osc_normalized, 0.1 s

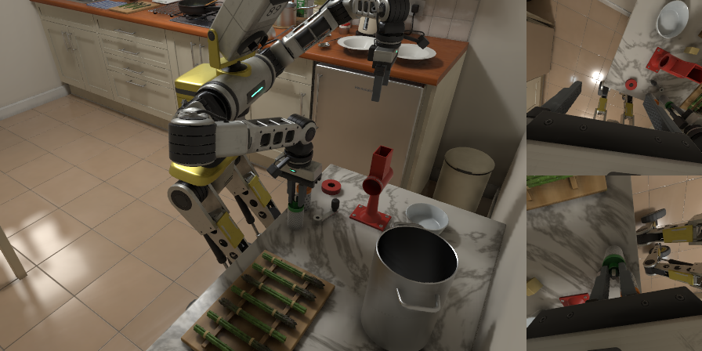R 322 -202 894, 0 0 -100, -99 15 0, 18. L 445 106 1104, 0 0 -100, 0 -100 0, 110. Base. Camera 586 -954 1539, -35 73 -58, 91 42 -1

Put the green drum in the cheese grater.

[0.000, 0.000, 0.050, 0.000, 0.000, 0.000, 1.00, 0.000, 0.000, 0.000, 0.000, 0.000, 0.000, -1.00, 0.000, 0.000, 0.000]
